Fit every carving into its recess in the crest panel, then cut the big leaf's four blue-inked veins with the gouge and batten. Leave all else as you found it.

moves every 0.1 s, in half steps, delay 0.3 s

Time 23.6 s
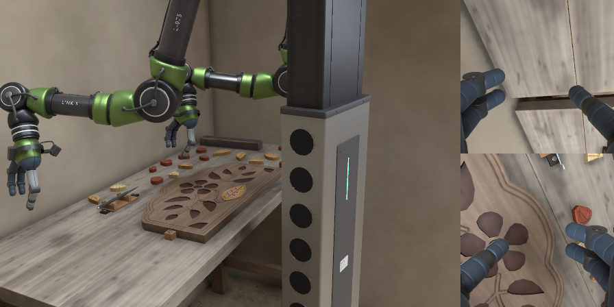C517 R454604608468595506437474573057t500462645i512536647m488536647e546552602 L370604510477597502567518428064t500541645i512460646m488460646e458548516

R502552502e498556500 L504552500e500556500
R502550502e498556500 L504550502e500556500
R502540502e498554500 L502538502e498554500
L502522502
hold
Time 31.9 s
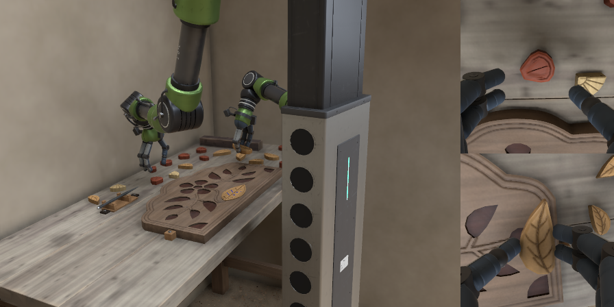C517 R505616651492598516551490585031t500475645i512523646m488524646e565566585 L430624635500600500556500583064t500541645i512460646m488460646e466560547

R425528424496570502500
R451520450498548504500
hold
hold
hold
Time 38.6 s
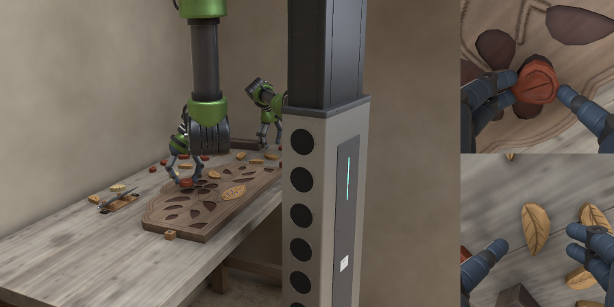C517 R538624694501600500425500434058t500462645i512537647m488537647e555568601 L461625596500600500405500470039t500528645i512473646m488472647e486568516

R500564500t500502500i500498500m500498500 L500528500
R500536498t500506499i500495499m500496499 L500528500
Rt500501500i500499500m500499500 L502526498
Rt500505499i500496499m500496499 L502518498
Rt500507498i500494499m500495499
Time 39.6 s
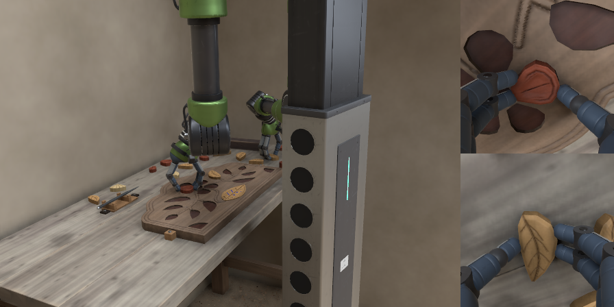C517 R538637694500600500426500432031t500476645i512524646m488524646e555568602 L461631596500600501405500469038t500528645i512473646m488472646e486568516

R502484498 Lt500501500i500500501m500500501
R502468498 L500506498t500502500i500498500m500498500
R500450500 Lt500503500i500497500m500497500
R486438483500488500500 L500504498t500504500i500495500m500495500
R460432457500466500500 L500500498t500506501i500493501m500494501
R433438424500442500500 L500484498t500507501i500492501m500493501
R412446393500424500500 L500458496t500507501i500492501
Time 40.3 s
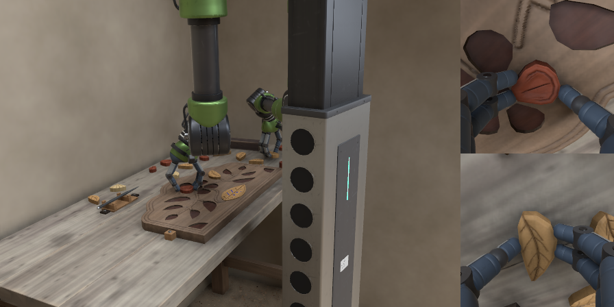C517 R539632694500600500426500432031t500476645i512524646m488524646e555568601 L461631597500600501405500469041t500530645i512472646m488471646e486568516

R400456374500414500500 L478440496500496500500t500503500i500496500m500499500
R397464363500408502500 L437442496500488500500t500499500i500501500
R399472356500406502500 L391454496500478500500i500502500
R403480354498406502500 L355466497498472500500
R406486350498406502500 L335474497498468500500
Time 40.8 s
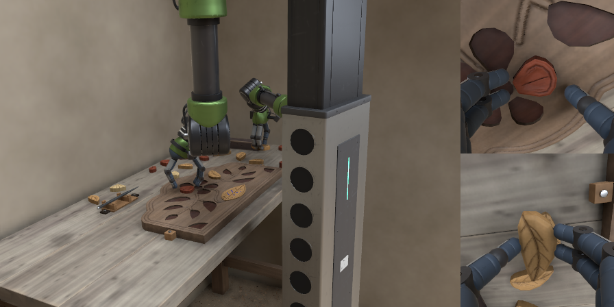C517 R524621677500600500461500408031t500476645i512524646m488524646e565566587 L459625596500600501405500468056t500537646i512464647m488465647e486568516

R412490347498406502500 L325482495498466500500
R418492343498408502500 L323490494500464502500
R423496338498408502500 L321498494500464502500
R431500335498408500500 L321506494500464502500
R435504333498408500500 L321514494500466502500
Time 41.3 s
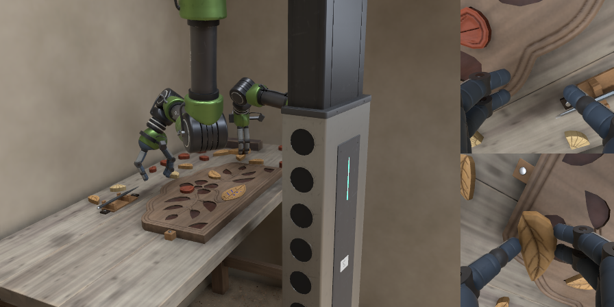C517 R505617648500600500525500403031t500476645i512524646m488524646e582562584 L430619596501600500414501450053t500536646i512465647m488465647e479566528

R441506333498406500500 L333520495498468502500
R447510330498406502500 L355524495498472502500
R453514328498404502500 L395520495500478502500
R458516325498404502500 L439514495
R464520322498404500500
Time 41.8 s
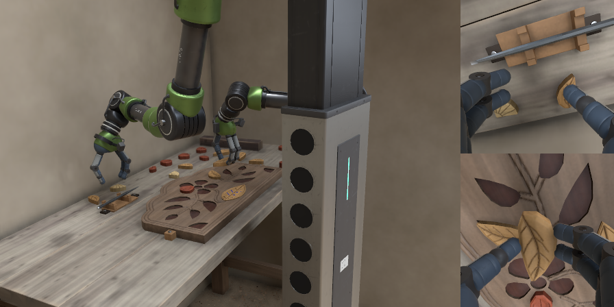C517 R492617620501600501573500432031t500476645i512524646m488524646e590561595 L398621595501600500426501432053t500536646i512465647m488465647e465562540

R472524322496402500500
R477526333496408500500
R485526355496418500500
R490522392498440500500
R494514434498464500500
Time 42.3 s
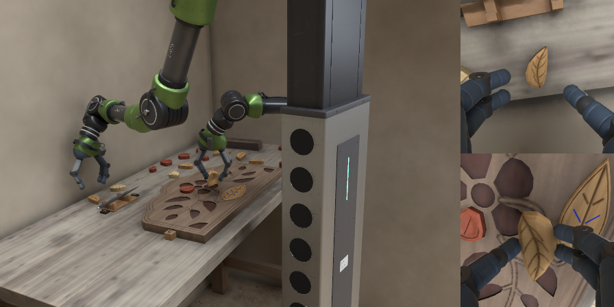C517 R483621583500600501600500497031t500476645i512524646m488524646e581564610 L385624595500600500433500426053t500536646i512465647m488465647e455557546

L502498500
hold
R502500496498498500500
hold
hold
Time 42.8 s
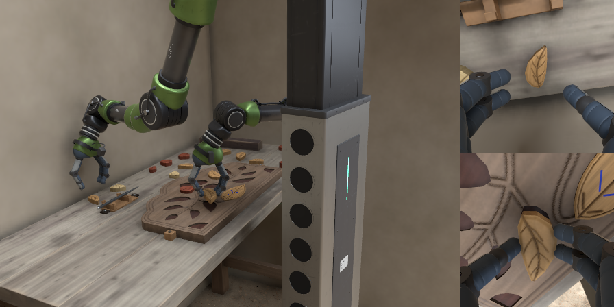C517 R481624566500600501595500530031t500476645i512524646m488524646e575565610 L384624595500600500433500426053t500536646i512465647m488465647e456557546

hold
hold
R502500500
hold
R502502500
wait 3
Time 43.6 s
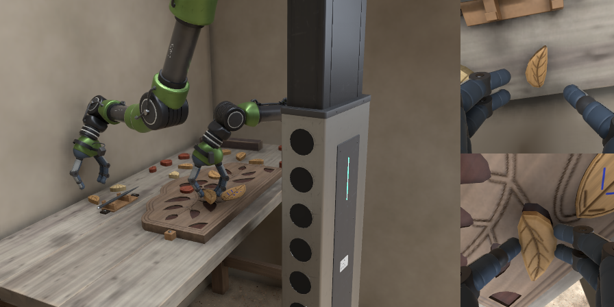C517 R481624566500600500595500531031t500476645i512524646m488524646e575565610 L385624595500600500433500426053t500536646i512465647m488465647e456557546

R502508500 L502536500t500496500i500504500m500504500
R500518502500502498500 L502570502498498500500t500488500i500512500m500512500
R500526502 L502580502t500488500i500512500m500512500
R500528502 L502562502t500488500i500512500m500513500
R500528500 L502536500t500497499i500503499m500503499
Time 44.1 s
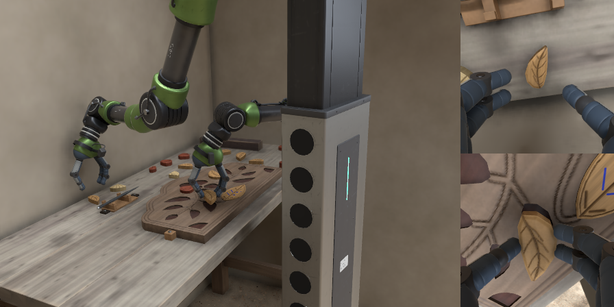C517 R481626566500600500595500530031t500476645i512524646m488524646e575565610 L385629595500600500433500426044t500531646i512470647m488469647e455556547

R502526498 L502516498t500493498i500505499m500505499
R502518498 Lt500498500i500501500m500501500
Lt500496499i500503499m500504499
Lt500493498i500506498m500507498
Lt500492497i500507498m500508498
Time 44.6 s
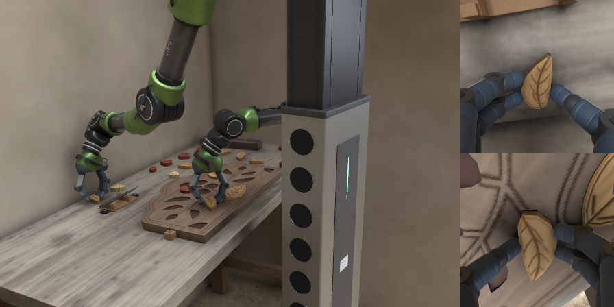C517 R481631566501600500595499530031t500476645i512524646m488524646e574565609 L385637595500600499434500425024t500520645i512479646m488479647e453554549

Lm500507498
hold
Rt500504499i500497499m500497499 L502494500
R502504500t500499500i500499500m500499500 L502484500
Rt500498500i500501500m500501500 L502468500
Rt500497500i500503500m500503500 L500450500
Rt500496500i500504500m500505500 L511438489500502502500
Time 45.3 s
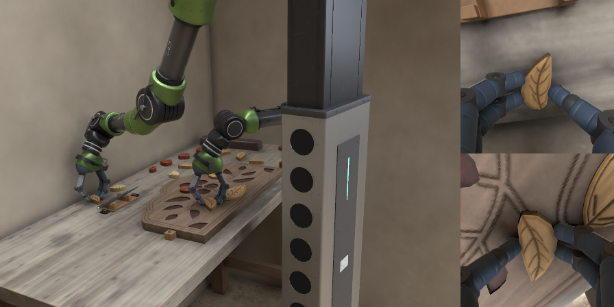C517 R481631566501600500595499530031t500476645i512524646m488524646e574565609 L385637595500600499434500425022t500519645i512480646m488480646e453555549

R502500500t500491500i500509500m500510500 L530436471500508500500
R502484500t500483500i500517500m500517500 L558442447500516500500
R504458498t500483500i500518500m500518500 L584448424500522500500
R494442519500508500500t500490500i500510500m500509500 L604454408500528500500
R481444554500522500500t500499500i500501500m500501500 L622462399500530500500
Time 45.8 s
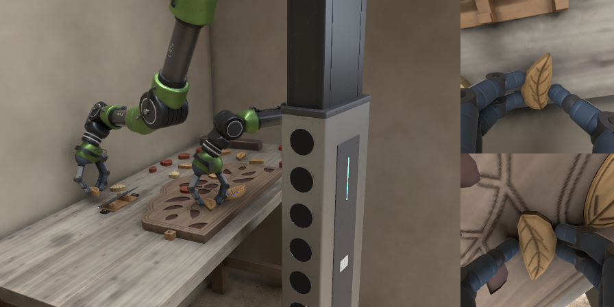C517 R481631566501600499595499530039t500471645i512527646m488528646e574565609 L386628594500600499433499426022t500519645i512480646m488480646e456557545

R466458597500536500500t500503501m500497501 L632470400500532500500
R457468628500548500500 L638480403500534500500
R453474647502554502500 L645488411500534498500
R452478655502556502500m500499500 L649496418500534498500
R454480661502556500500 L652502426500532498500
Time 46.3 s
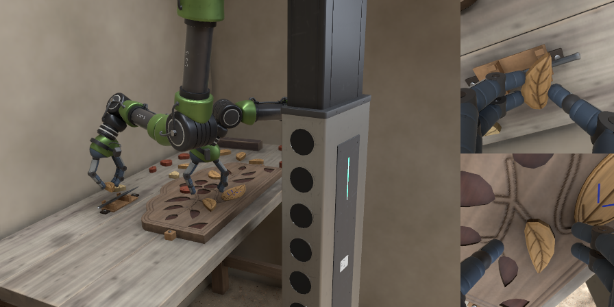C517 R478622575501600499598499518066t500458645i512541646m488541647e576565606 L408619576499600500419499441022t500519645i512480646m488480646e482568519

R456484663502556500500 L655508434500532500500
R460486664502554500500 L655514442500532500500
R465488666504554500500 L652518450500530498500
R467492668504554500500 L643520457500528498500
R471494667504554500500 L631522464500524498500
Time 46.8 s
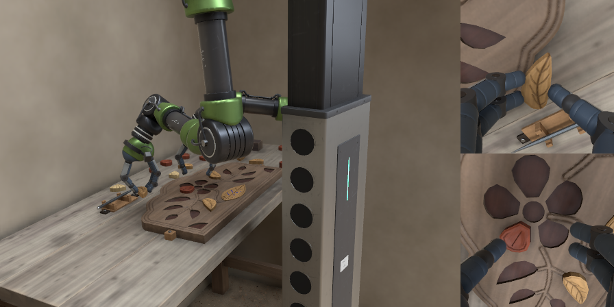C517 R468618606500600498598499480064t500459646i512541646m488540647e570567599 L438619561499600500408499461022t500519645i512480646m488480646e499564490

R475496669502552500500 L612522472500520498500
R479498669502552500500 L591522480500516498500
R483502670502552500500 L565518486500512498500
R487504670502552500500
R493506671502552500500 L520506496
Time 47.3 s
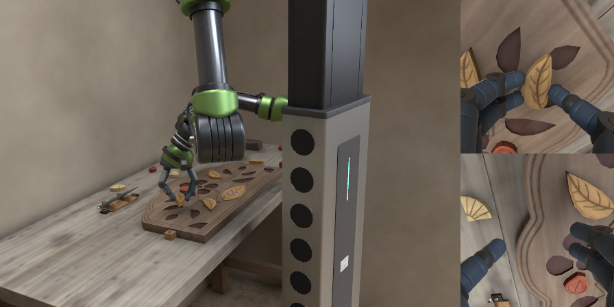C517 R462617639500600499585499447064t500459646i512541646m488540647e555568600 L464623553499600500403499478022t500519645i512480646m488480646e488557471

R497506671502550500500
R501508669504550500500
R503510668504550500500
R507512668504550500500
R513514668502550500500
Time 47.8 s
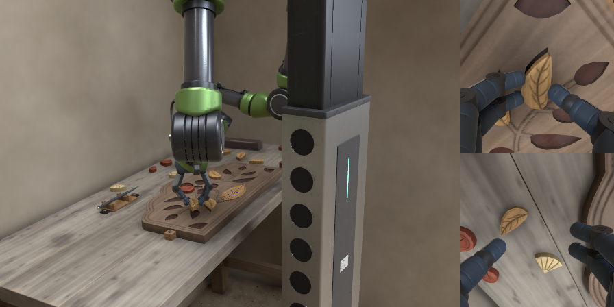C517 R459618669500600498564499423064t500459646i512541646m488540647e542566609 L471625552500600500402500482022t500519645i512480646m488480646e483557470

R517516667502550500500
R521518667502550500500
R524518653502546500500
R523518628502538500500
R518514591502528500500
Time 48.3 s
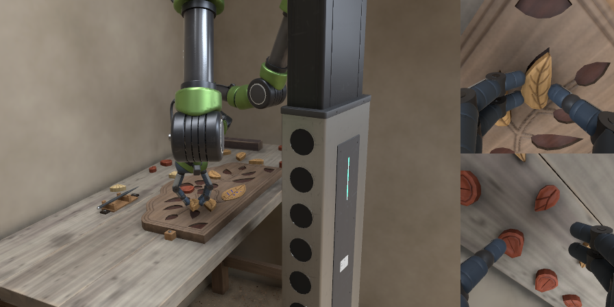C517 R461621706500600499530499405064t500459646i512541646m488540647e526557631 L471625552500600500402500481022t500519645i512480646m488480646e483557470

hold
R506500520
hold
hold
hold
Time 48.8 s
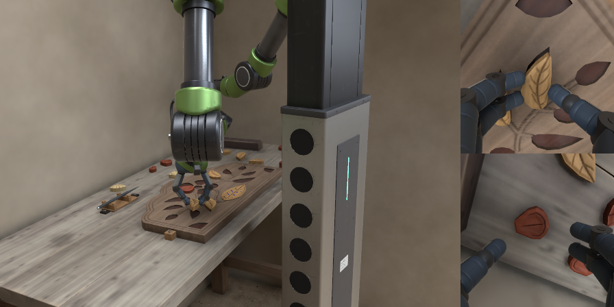C517 R464624727500600499509499400064t500459646i512541646m488540647e519548645 L471625552500600500402500481022t500519645i512480646m488480646e483557470

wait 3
L502500500
hold
hold
R502536500502494502500t500508500i500491501m500492500 L500508502500502500500
R502570502502490502500t500512500i500488501m500488500 L500516502500504500500
R502580500t500511500i500488500m500489500 L500524502
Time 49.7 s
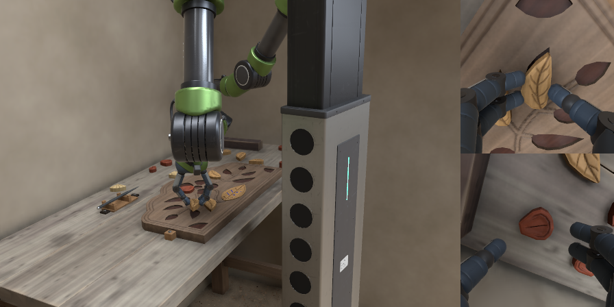C517 R464624727500600500509500400064t500459646i512541646m488540647e519548645 L471625552500600500402500481022t500519645i512480646m488480646e483557470

R500564500t500504499i500497499m500497499 L500528502
R500536498t500502500i500497500m500497500 L500528500
Rt500503499i500497499m500497499 L500526500
Rt500508498i500494499m500494499 L502518498
Rt500509498i500494499m500494499
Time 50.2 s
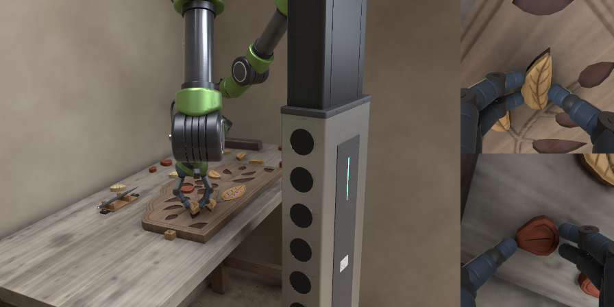C517 R465635728500600500513500401041t500471646i512529647m488529647e517545648 L471628552500600500401500483022t500519645i512480646m488480646e484557471

Rt500509498i500494499m500493499
Rt500509498i500493499
hold
hold
R502490500 L502504500t500496499i500503499m500503499
R502478500 Lt500501500i500501500m500501500
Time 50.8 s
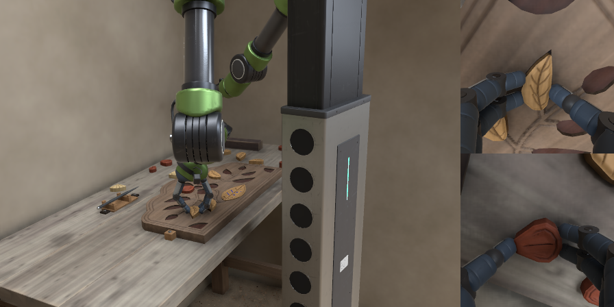C517 R464637728500600501513501401041t500471645i512529646m488529647e516543649 L471631552500600500401500483022t500520645i512481646m488481646e484557471

R502458500 Lt500502500i500498500m500498500
R502442496 Lt500503500i500497500m500497500
R504438474500498500500 L500502500t500504500i500495500m500495500
R505442445500496500500 L500494500t500509501i500490501m500490501
R508448407500492500500 L502470498t500513501i500487501m500486501
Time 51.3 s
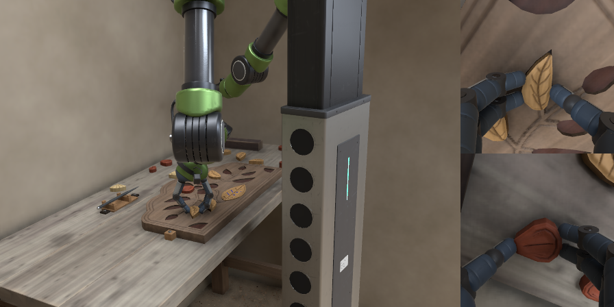C517 R464634728500600501513501401041t500471645i512529647m488529647e517545648 L471631552500600500401500483023t500521644i512480646m488481646e484557471

R511452375500490500500 L500448498500496500500t500512501i500488501m500488501
R513458350500490498500 L488444503502476500500t500505500i500495500m500495500
R514466338498488498500 L471456509502452500500i500499500m500500501
R515474332498488498500 L455470514504430500500t500499500i500501500m500502500
R515480330498488500500 L445474517508416501500
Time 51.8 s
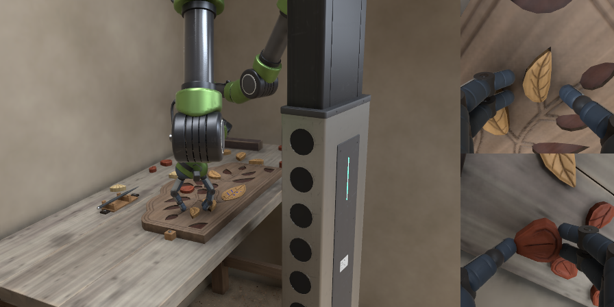C517 R465623713499600501517501401041t500471645i512529647m488529647e528559629 L470627552500600500402500482050t500534645i512467647m488467646e484557471

R515484330498488500500 L439474517518410504500i500501500
R515488330498488500500 L435470518529410507500
R515492328498488500500 L435470516537412509500
R515496328498488500500 L435470516541414508500
R515500328498488500500 L437472516543416506500
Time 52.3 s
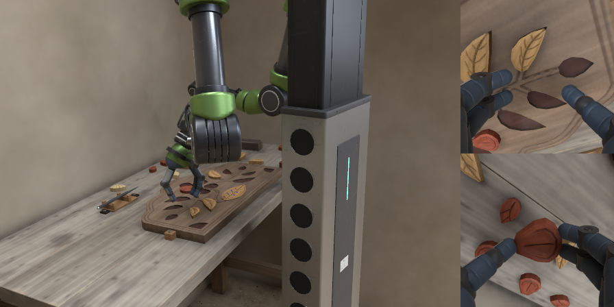C517 R468618680500600501525501403041t500471645i512529647m488529647e543566609 L461620556498600506422503437049t500534645i512467646m488468647e494561479

R515504330500488500500 L441474515545416506500
R515508330498488500500 L443478515544414502500
R515512330498488500500 L447482515544414498500
R515516330498488500500 L449484515542414494500
R513520330498488500500 L453486514541414490500
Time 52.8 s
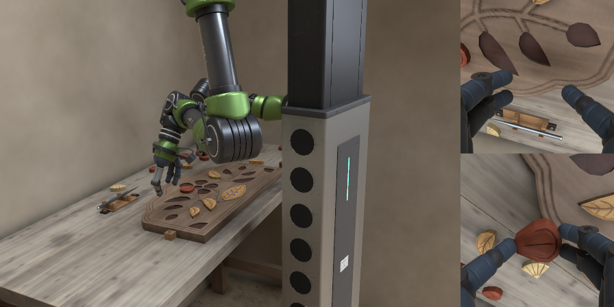C517 R471617647500600501533501405041t500471645i512529647m488529647e559568599 L448615560483594529470523408049t500534645i512467646m488468647e503561483

R513524330498488500500 L455490512539412487500
R513526334498488500500 L457492512537412483500
R513528352498488500500 L457494514534412479500
R511526377498490500500 L457496514534414477500
R507520419 L457498514532414473500
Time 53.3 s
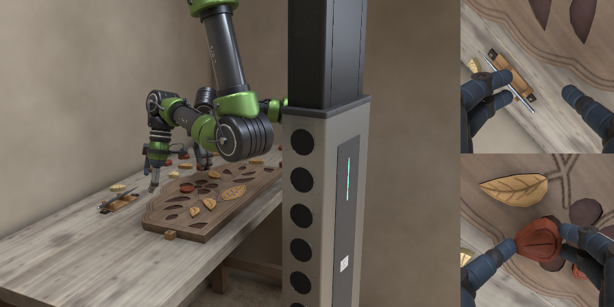C517 R473620613500600501540501408040t500471645i512529647m488529647e567567601 L437612563467585540527549417049t500534645i512467646m488468647e507562490

L457498514529414469500
R500504482 L457500514525414466500
L455500516523414464500
L453502516519414462500
L451504516516414458500
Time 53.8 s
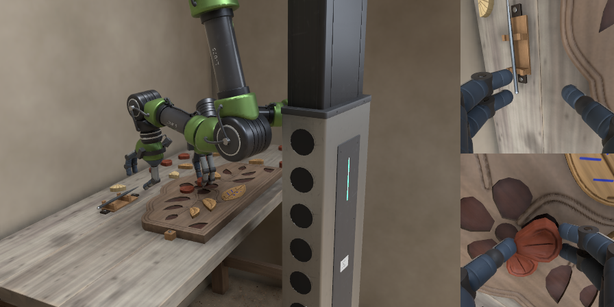C517 R475624594499600501545501411040t500471645i512529647m488529647e566567603 L429611565458583537571555455049t500534645i512467646m488468647e505564498

L449508517512416457500
L445510519508416453500
L441514519502418450500
L438518522495420448500
R502500500 L434522522491420449500
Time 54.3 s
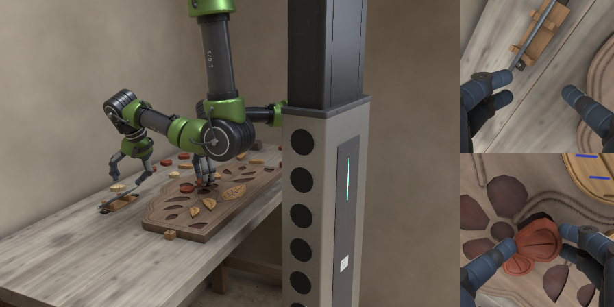C517 R475624594500600500545500411040t500471645i512529647m488529647e565567603 L419613569465591522593532517049t500534645i512467646m488468647e493567510

L430522522488418453500
L432522522488414461500
L434518522492410473500
L438516522495406484500
L439514519499404492500
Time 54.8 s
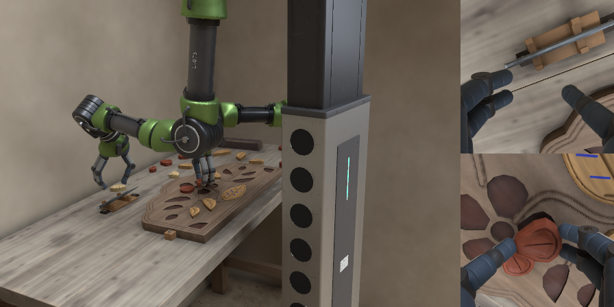C517 R475624594500600500545500411040t500471645i512529647m488529647e565567603 L407617573488599507578505562049t500534645i512467646m488468647e477567519

L441512519500404496500
L441512519502404500500
L441512519500402502500
L445514519500404502500
L451514516500416502500
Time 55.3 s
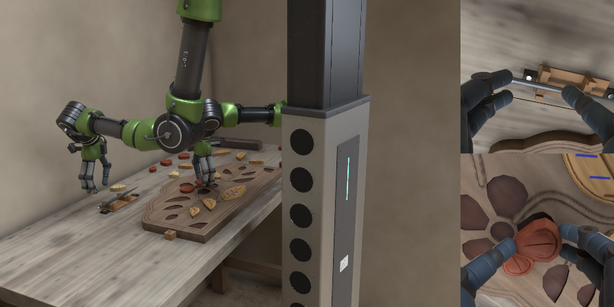C517 R475624594500600500545500411040t500471645i512529647m488529647e566567603 L393621577501600499520500598049t500534645i512467646m488468647e467565523

L459512514502430504500
L475508508502454504500
L486504505
hold
hold
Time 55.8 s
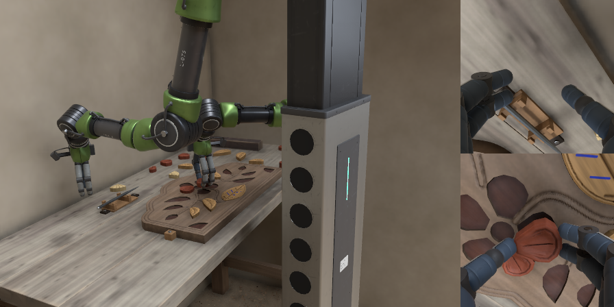C517 R475624594500600500545500411040t500471645i512529647m488529647e566567603 L383624580501600500462500592049t500534645i512467646m488468647e466565524

hold
Ri500492498m500492498
hold
L504498500
hold
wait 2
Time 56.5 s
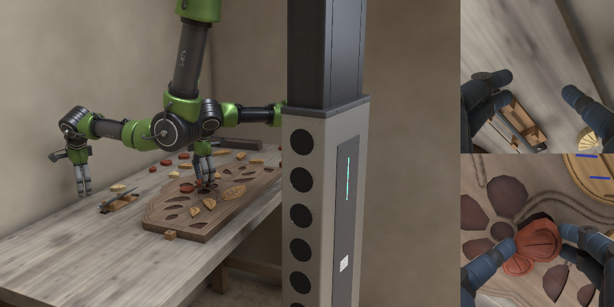C517 R475624594500600500545500411040t500471645i512529646m488528646e566567603 L382624581500600500456499590049t500534645i512467646m488468647e466565525

R500508500
R498518502
R498526502
R500528500 L502498498
R500528500
R502524500
R502518500
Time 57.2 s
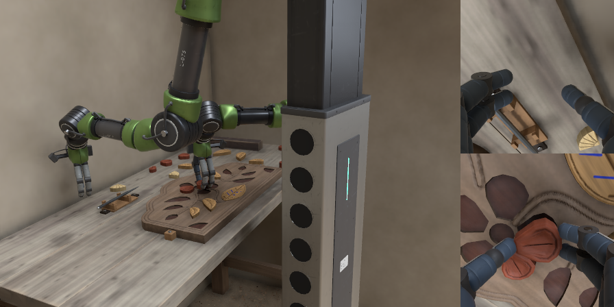C517 R474627594500600500545500411040t500471645i512529646m488528646e565567603 L382624581500600500456499590049t500534645i512467646m488468647e466565525

hold
hold
R502502500500502500500
hold
hold
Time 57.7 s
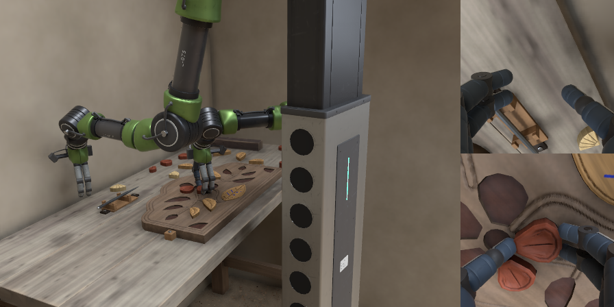C517 R474631594500600500545500411040t500471645i512528646m488528646e565567603 L382624581500600500456499590049t500534645i512467646m488468647e466565524

L502498500
Rt500504499i500496499m500496499
R502504500t500499500i500499500m500499500
Rt500499500i500502500m500502500
Rt500498500i500503500m500503500
R502502498t500497500i500505500m500505500
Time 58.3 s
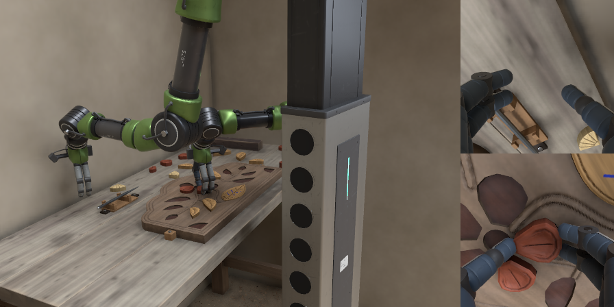C517 R474631594500600499544499410041t500470645i512528646m488528646e565567603 L382624581500600500456499590049t500534645i512467646m488468647e466565524

R502498498t500494500i500508501m500508501
R502482498i500509501m500509501 L502498500
R502456500i500509501m500509501
R500442520i500504500m500504500
R499444558i500499500m500501500
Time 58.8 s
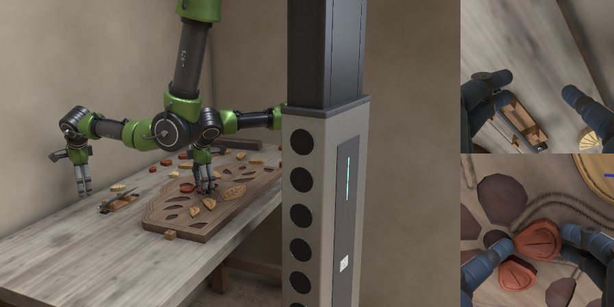C517 R474631594500600499544500410051t500465645i512533646m488533646e565567603 L382624581500600500456499590049t500534645i512467646m488468647e466565524

R497456599500502500500i500498500m500498500
R494464631
R493472649502504500500
R494478659502504500500
R494486663502504500500
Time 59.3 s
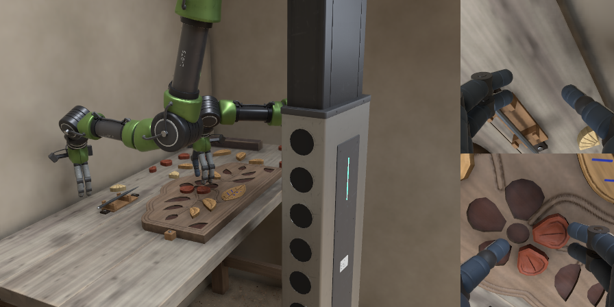C517 R473622603500600499544499410058t500463645i512537647m488538647e567567601 L382624581500600500456499590049t500534645i512467646m488468647e466565524

R493492665502504500500
R493500665502504500500
R492506663502504500500
R492512663502504502500
R492518663504504502500
